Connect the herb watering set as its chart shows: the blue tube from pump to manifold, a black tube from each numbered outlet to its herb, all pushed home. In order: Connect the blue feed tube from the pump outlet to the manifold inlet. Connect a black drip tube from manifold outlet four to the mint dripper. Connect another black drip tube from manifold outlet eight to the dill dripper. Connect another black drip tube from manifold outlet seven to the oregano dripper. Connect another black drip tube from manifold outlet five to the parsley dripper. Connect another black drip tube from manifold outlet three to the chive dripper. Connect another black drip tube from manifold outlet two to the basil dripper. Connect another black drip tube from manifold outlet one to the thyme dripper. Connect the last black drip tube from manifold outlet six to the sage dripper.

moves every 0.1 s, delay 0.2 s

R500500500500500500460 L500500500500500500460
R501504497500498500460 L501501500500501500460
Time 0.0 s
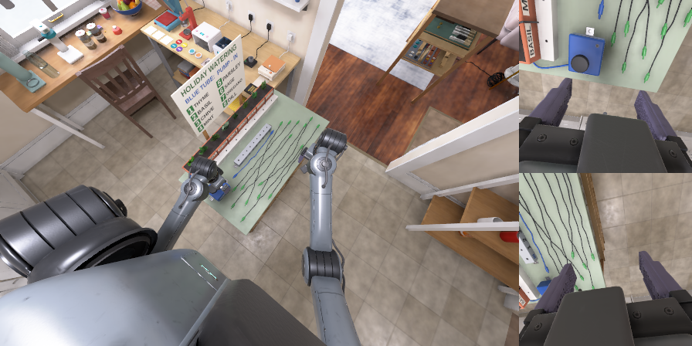C572 R552668312500600500580500440094e540629225 L451690299500600500580500440094e414638216

R502510491499496500460 L503503499500504501460
R504520481498492500460 L505507497499508502500
R505530473497488499460 L507511497499512503460
R505536466496485499467e494519470 L511513496499515503460
R505538463495484500500 L511514496499516503470
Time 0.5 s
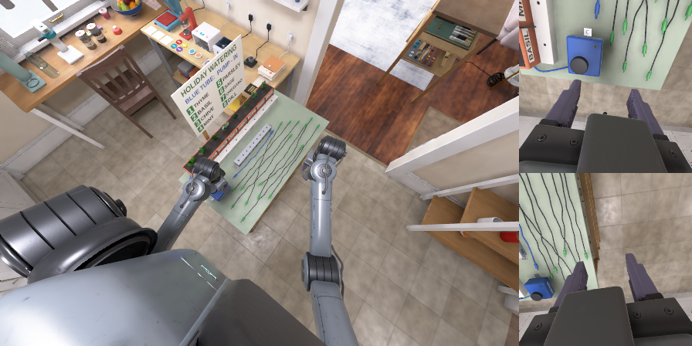C572 R554678303501600496588497452040e540634218 L454694298496600499570502429050e411639219

R504537461496484500500 L512514496499517503500
R503534460496484500500 L512514496499517503500
R501532458496483501500 L512514496499516504500
R500530457495483501500 L512515496499516504500
R499527456495483501500 L512514497498517503500
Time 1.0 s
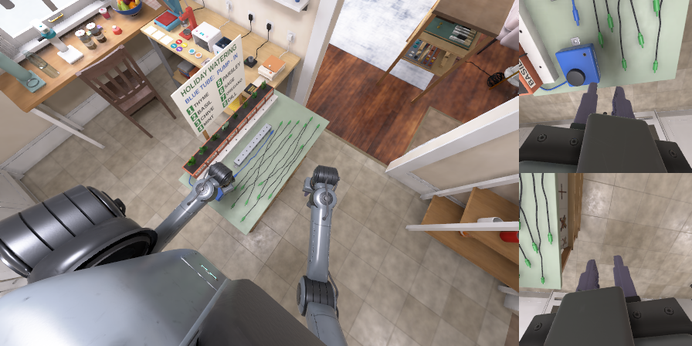C572 R555695283503599490598495479025e537643199 L460701296490599499547504412025e405640228

R498525455496483501500 L512514497498517503500
R497522453496483502500 L512514496499517503500
R495519453495483502500 L511514496499517503500
R494515453495483502500 L512514497499516504500
R494512453496483502500 L513514497499516504500
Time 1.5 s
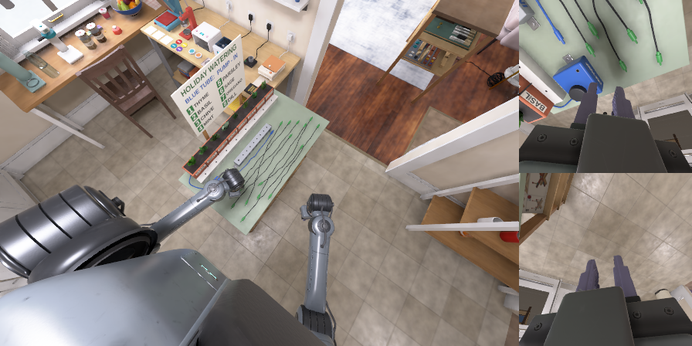C572 R554709255505598482599498516025e535646179 L467709294483598501513504401025e404642238

R495508455496484502500e492498464 L512514497498517503500
R496505458497484501500e494496467 L511515496498517503500
R501508467497485500500e503496472 L511514497499516503500
R508515477498486499500e514496481 L511513497499515503500
R511517487499488498500 L509510498499512503500
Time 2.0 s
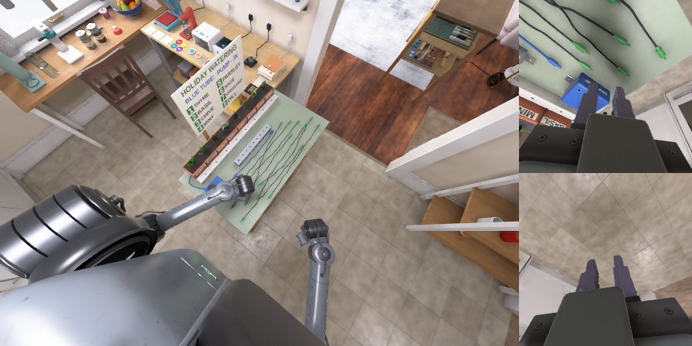C572 R552714234509597478591501542025e533645159 L472717292477597505484502401025e407643249

R509515494499492498500 L506507499499508502500
R505510499499496499500 L503504499500505501500
L501501500500502500500
hold
hold
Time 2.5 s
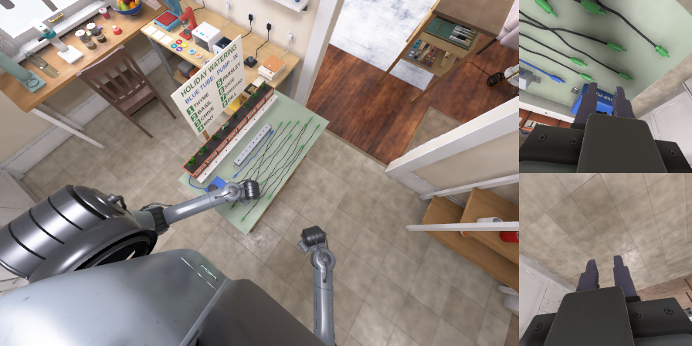C572 R556720231514596478584500554025e540644157 L475720291475596508470500404025e409644254

hold
B502499503
B507497511
B513495523
B520492534
B527489545
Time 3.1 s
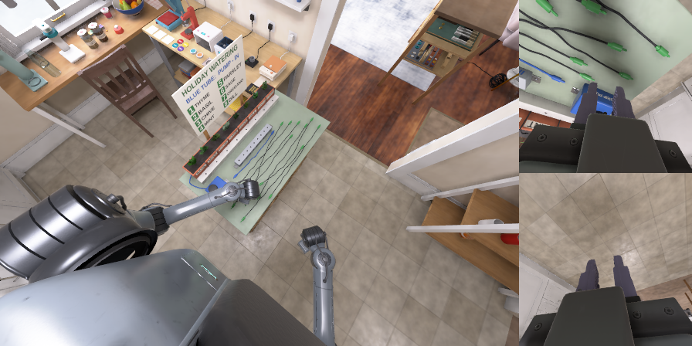C572 R556720233515596478583500555025e543644160 L475720292475597507472500404025e409643253

B532488554
B537487561
B541485567
B544484573
R501500500 L501500500 B545484576
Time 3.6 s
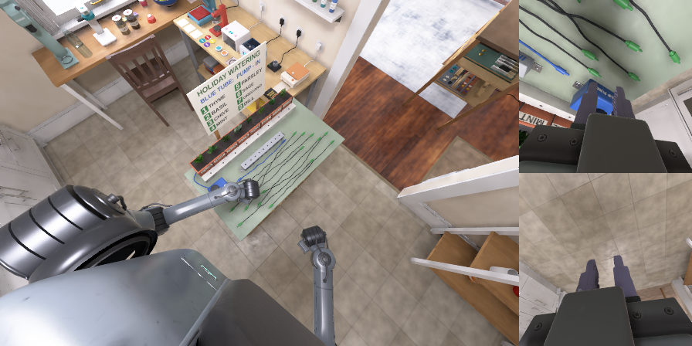C572 R570726243516596479580500559025e559650168 L486726298475597506477500403025e422649256

B546484577
B546484577
B545484575
B543485571
B539486566
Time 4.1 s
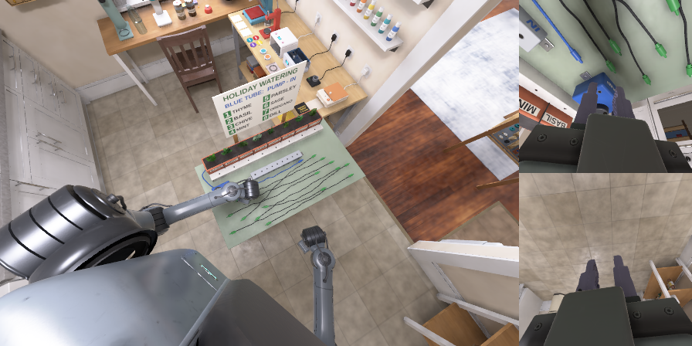C572 R560726239516596479581500559025e552650167 L477726295475597506476500403025e413650253

B535487559
B530488550
B524490541
B518493530
B511496519
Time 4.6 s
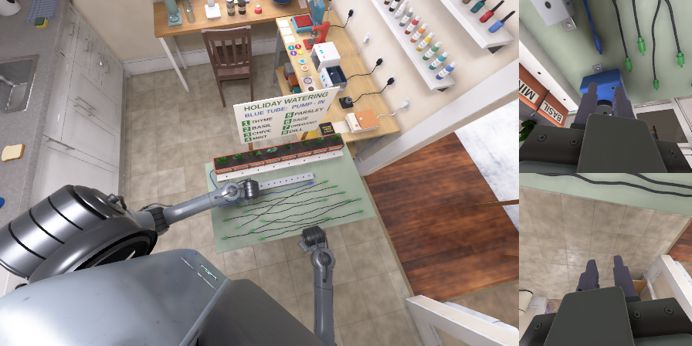C571 R561726238515596479581500558025e549650163 L478726294475597506476500403025e413650253

B505498509
B502497507
B503491514
B505484526
B509478537
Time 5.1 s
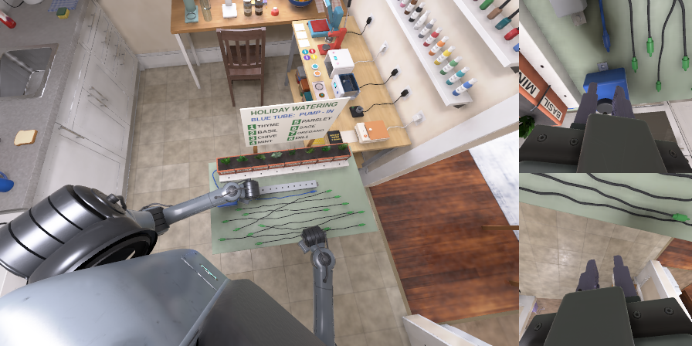C572 R559724233514597478583500555025e545648159 L478724292475596507472500404025e412648253

B512472547
B514467557
B516463564
B518460570
B519458574
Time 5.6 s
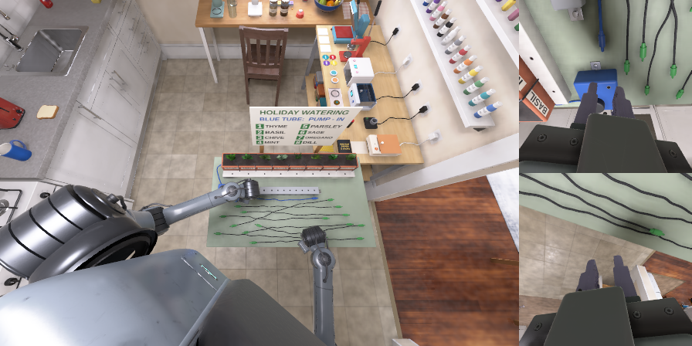C572 R561721237516596479580500560025e551645162 L476721291475597506478500402025e412644249

B520456576
B520456577
B520456577
B519458574
B518460569
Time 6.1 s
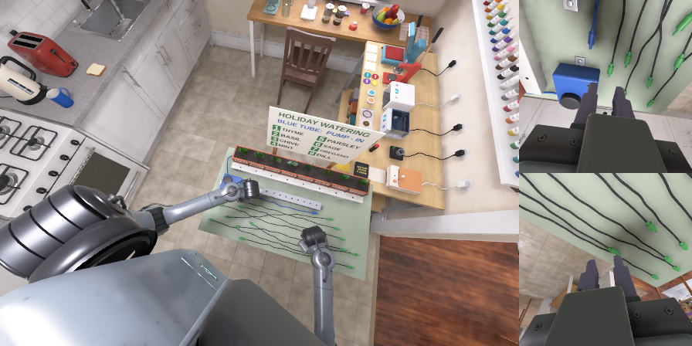C572 R562724235516596479581500559025e554648162 L478724291475597506476500403025e415647247

B516464563
B513468556
B511473547
B509479537
B506485526
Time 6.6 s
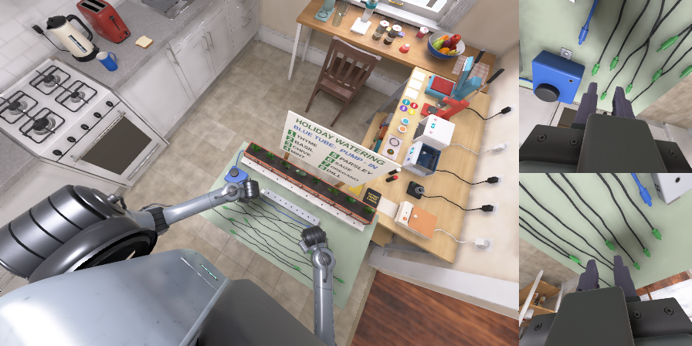C572 R562721233516596479581500559025e550645159 L478721289475597506476500403025e414645248

B503491515
hold
hold
hold
hold
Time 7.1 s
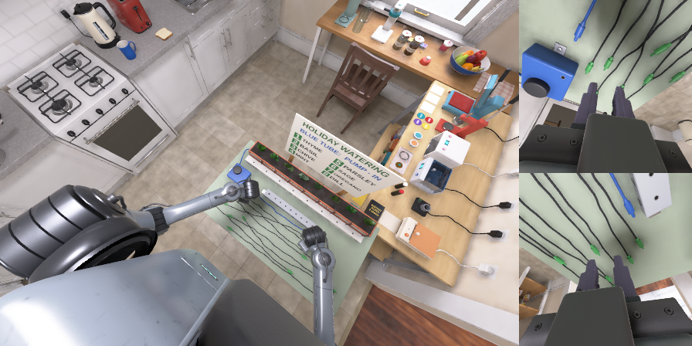C572 R557724233514596478584500554025e541648159 L476724293475597507471500404025e410648256

hold
hold
R501504503499497499493 L503504502501502501500
R503509507497494497500 L506509505502505503500
R507515512495490495500 L511515509503510506500
R508521516494487494500 L514521512504513508500
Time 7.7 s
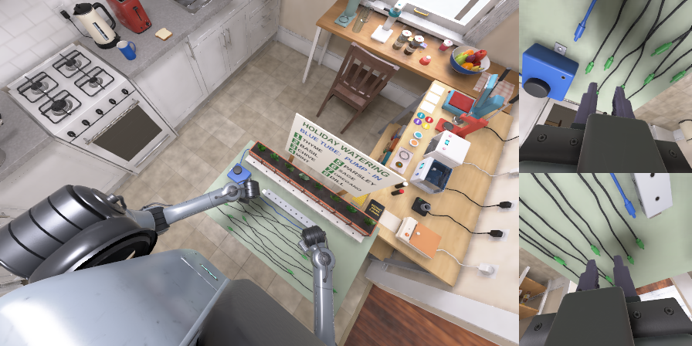C572 R557726234516596477582500557025e545648162 L477726294474596509469500405025e411648259

R510525517493485493500 L516525514505515509500
R510525517493485493500 L516526514505515509500
R509525517493485493500 L516525513505515509500
R508523516494485494500 L515523512505514508500
R507518512495489495500 L511517510504511506500
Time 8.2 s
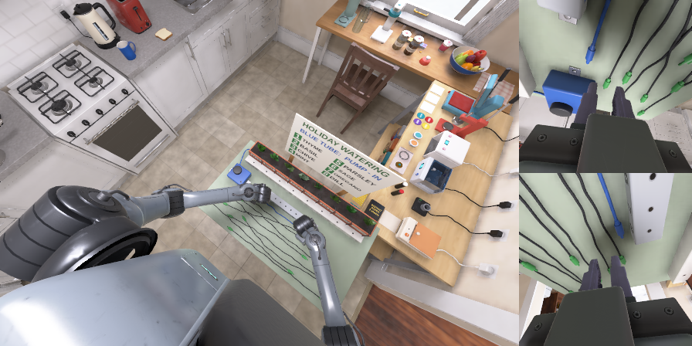C572 R562738243535590472565499576018e557646183 L485738301463589525446501416025e429647277

R504511507497493497500 L507511506502507504500
R501505504499496499500 L503506502
L501502500500501500500
R500500500500500500500
hold
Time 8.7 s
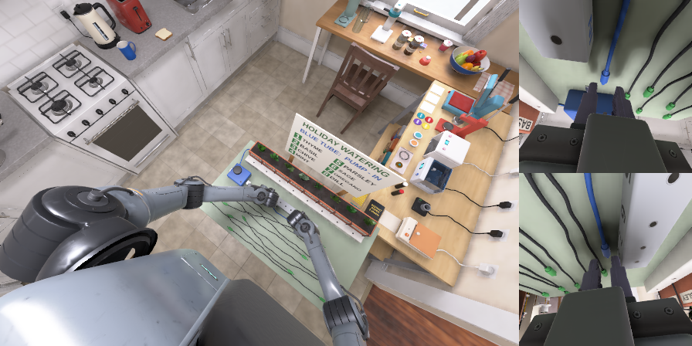C572 R565745247545585473552500586018e558645193 L489745305460585535434500425025e439645280

hold
hold
R500500500498500498500
R500500500497500495500
R499500501495501491500
R501500499492501487500 L500499500
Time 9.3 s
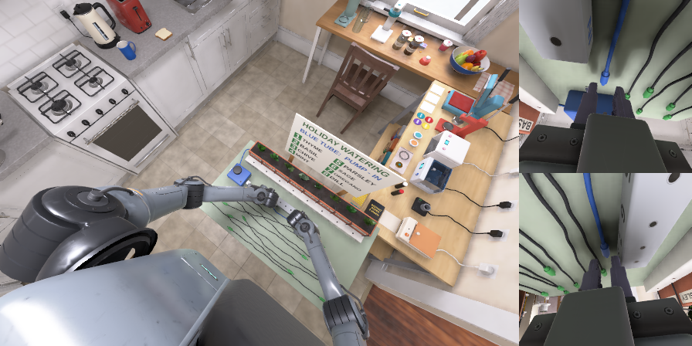C572 R565745247547583471552500586018e557645195 L489745304460585535434500425025e438645280

R501499500491501486500 L500499501500499500500
R501498500492501487500
R500498500494500490500
R500498500496500493500
hold
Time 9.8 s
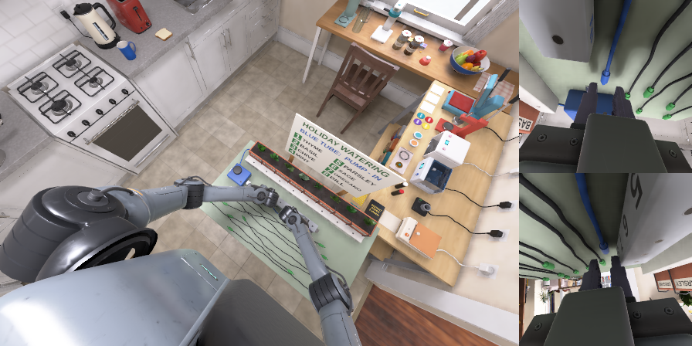C572 R565745247564566460553500585018e545642211 L489745305460585535434500425025e439645280

R500500500499500499500
R501500500
hold
hold
hold
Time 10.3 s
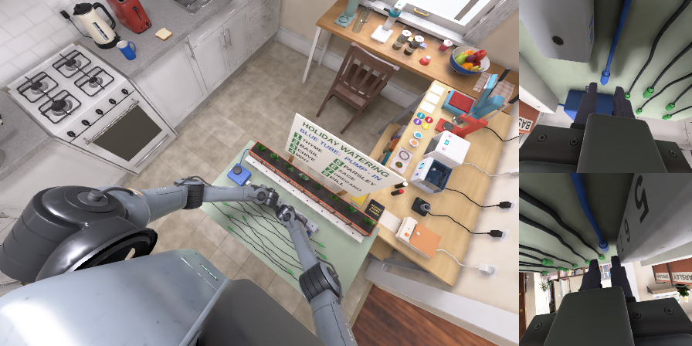C572 R565744247567561458553500585018e542641214 L489745305460585535434500425025e438645280

R499504500504499503500 L502505500
R499507501508497506500 L503509501499500500500
R500509500510496507500 L504512499
R498511502509496508500 L502512500
R498512502506498505500 L501510500
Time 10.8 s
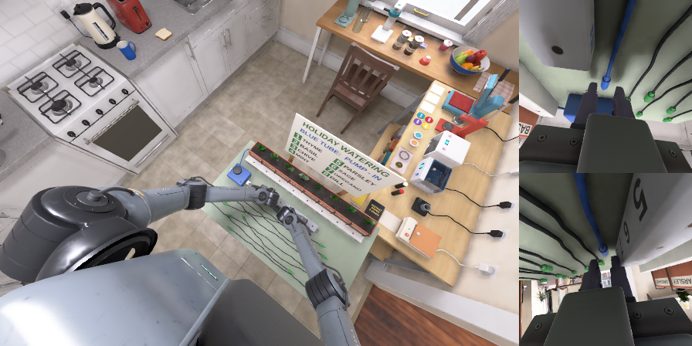C572 R565747247564570467550495586018e549643207 L490748305460585534434499425025e442645279

R500509501 L501506499
R499505501 L500503500
hold
R500501500
hold
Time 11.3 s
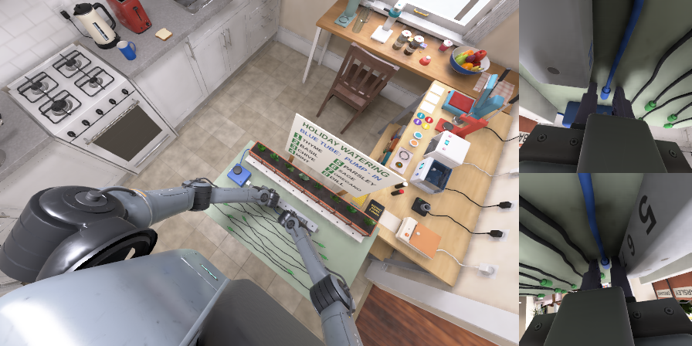C572 R564751248561574471549493587018e550644206 L491751305460585534434500425025e445645278

R500501500500499501482 L500502500500500500475
hold
hold
hold
hold
hold
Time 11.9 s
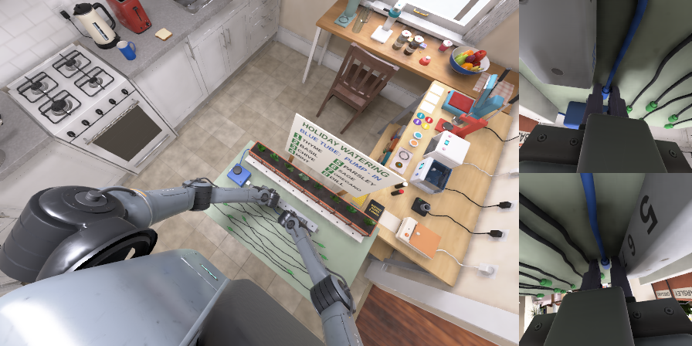C572 R564751248561574472548494587012e550644205 L491751305460585535434500425011e446645279

hold
hold
R497496499502502501500 L500497498499498497500
R493490499505503503500 L503492498498497494500
R488482498509505505500 L506485498498495490500
R485475499512507507500 L507480497498492486500
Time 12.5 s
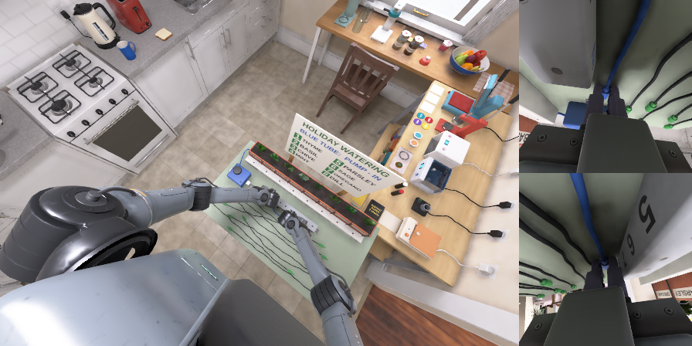C572 R563748248558577473551491586011e553644201 L492750304463587533436502423011e442645279

R480475503513509507500 L503479496497491484500
R476479507514509507500 L499480497497491484500
R472483510515509508500 L491481500498491484500
R472485510515509508500 L486484501498491483500
R470486511514509508500 L481486501497491483500
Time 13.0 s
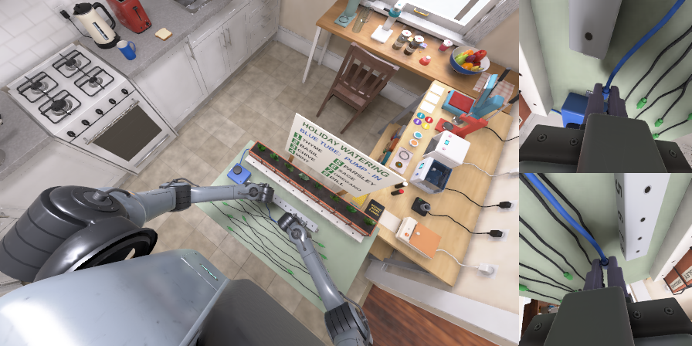C572 R551736250544589487565479573011e559646184 L492738303485596524452514414011e420646276

R471486513514509508500 L479486502497491483500
R472488514515509508500 L479487502497491484500
R473489515515509508500 L479487502498491484500
R474491518515509508500 L479486502498491483500
R475493521515508508500 L478486502497492483500
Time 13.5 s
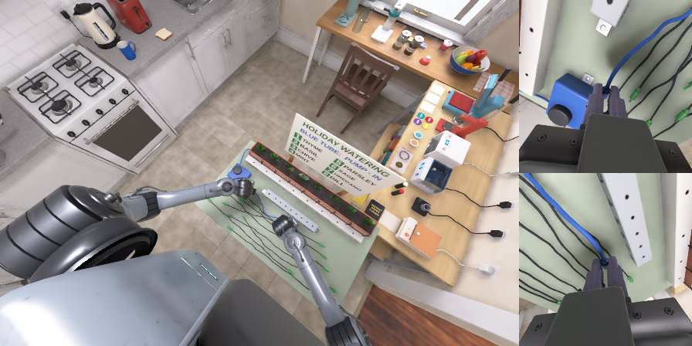C572 R537730256530595504579473556011e559646178 L482731304510598519471521407011e396642266

R476493522515508508500 L478487502497492483500
R477494521515509508500 L478488502497491483500
R476494521515509508500 L478487502497491484500
R476494521515508508500 L478487502498491484500
R477494522515508508500 L478488502498491483500
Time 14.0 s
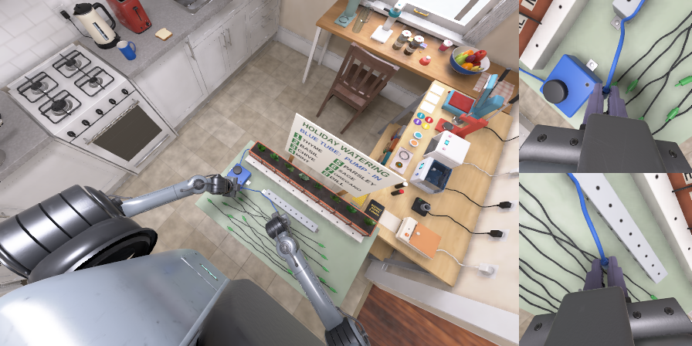C572 R524726267518595527591473533011e559646179 L470724305537591519495522403011e378631257

R477495521515509508500 L480490502497491483500
R477496521514509508500 L489493506497491483500
R479496521515509508500 L498497509498492484500
R486499521515509508500 L506502512498492484500
R494502523515509508500 L511505513497491484500
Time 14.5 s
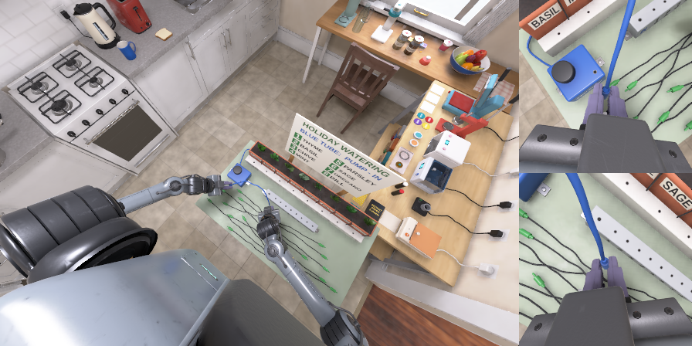C572 R511723279510586550598482511011e554647183 L461719307560577523518515403011e370624250

R503506526514508508500 L514506514497491484500
R510509527514508507500 L514507513498492484500
R511513525512507506500 L514511512498493487500
R509517521508505504500 L513515510498495491500
R505516515504502502500 L511515507
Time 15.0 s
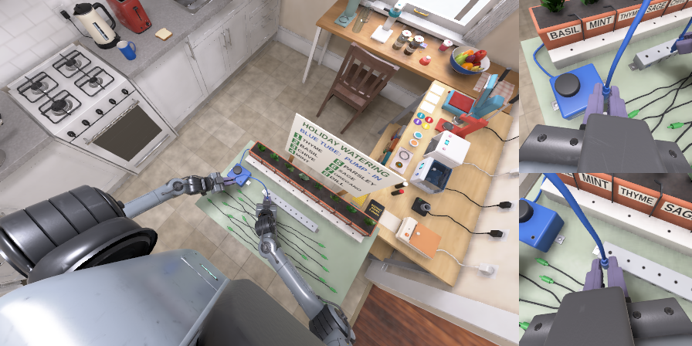C572 R511726293509571570600496491011e547649187 L467722314576557531536503407011e379633248

R502512509 L508512504500499499500
R501506504 L504507501
R501502501500500500500
hold
hold
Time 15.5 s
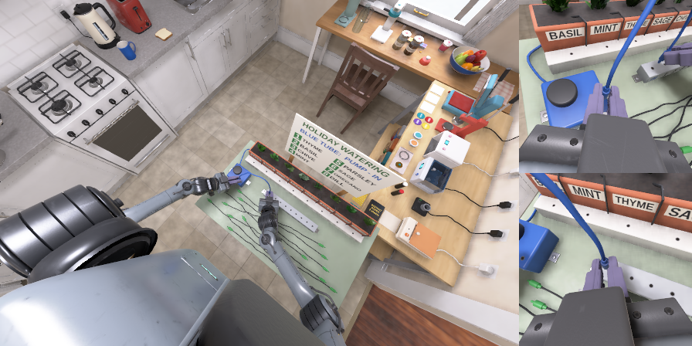C572 R512732299509567574599500488011e543649191 L471728317578552533539500408011e385637250

hold
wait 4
R500506501 L500507500
R500512501 L500513500
R500513501 L500513500
R500510500 L500510500
